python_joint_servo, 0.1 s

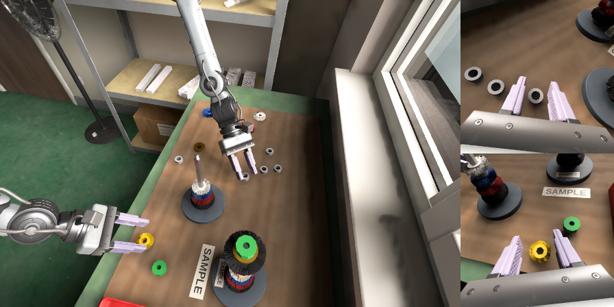R joints 3 38 -91 76 40 -7 -136, 250 -159 59, 66 38 -65, 50 -86 0, 53. L joints 11 25 -65 55 5 7 -147, 422 131 38, 59 -49 -64, -64 -77 0, 39. Torso joints 725. Base. Camera 516 -263 615, -23 60 -77, 92 38 2
right.servo_j([0.051, 0.656, -1.593, 1.327, 0.704, -0.126, -2.365])
right.gripper.move(0.053)
left.servo_j([0.200, 0.436, -1.135, 0.965, 0.083, 0.116, -2.563])
left.gripper.move(0.039)
torso.move(0.725)
base.move(0.000, 0.000, 0.000)

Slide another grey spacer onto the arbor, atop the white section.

left.servo_j([0.209, 0.402, -1.140, 0.895, 0.087, 0.152, -2.565])
left.gripper.move(0.016)
